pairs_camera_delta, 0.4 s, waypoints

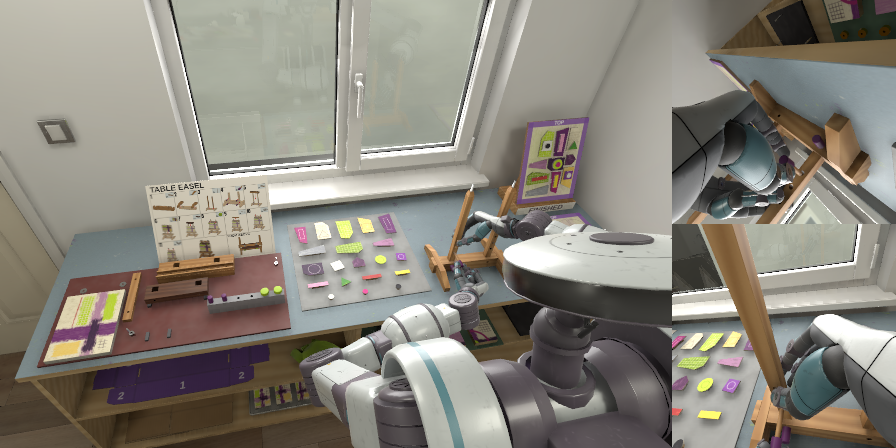R 435 52 1405, -66 59 47, -7 -67 74, 12, tips 24 41 153, 34 73 155, 6 72 154. L 434 148 1384, -15 -66 74, -90 -23 -38, 1, tips 21 -42 153, 24 -73 155, 9 -56 79. Base. Camera 1112, 2 -75 -67

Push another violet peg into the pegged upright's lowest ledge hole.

R: position x=+0 y=+2 z=+1 rotation rx=+0.0 ry=+0.0 rz=-0.2 grip=-11 thumb thumb_x=+4 thumb_y=+27 thumb_z=-10 index index_x=-4 index_y=-23 index_z=-10 middle middle_x=+0 middle_y=-4 middle_z=-2 | L: position x=+0 y=+3 z=+0 rotation rx=-0.4 ry=+0.1 rz=-0.9 grip=-1 thumb thumb_x=+2 thumb_y=-11 thumb_z=-3 index index_x=+2 index_y=+11 index_z=-4 middle middle_x=+0 middle_y=+0 middle_z=+0 | base forward=+0 left=+1 turn_left=+0.0
